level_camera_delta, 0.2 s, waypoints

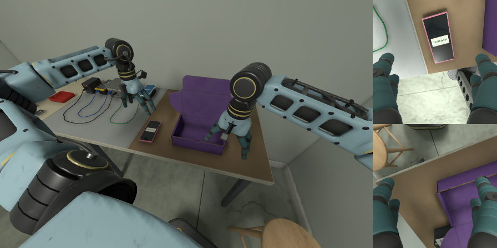R 138 349 251, 0 100 0, -83 0 56, 112, tips 19 -66 131, 19 66 131, -19 66 131, -19 -66 131. L -211 343 444, 2 100 -2, 90 -3 -44, 112, tips 19 66 131, 19 -66 131, -19 -66 131, -19 66 131. Base. Camera 513, 0 72 70, 100 0 0

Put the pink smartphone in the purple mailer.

R500500500500500500500 L497559499495481498500
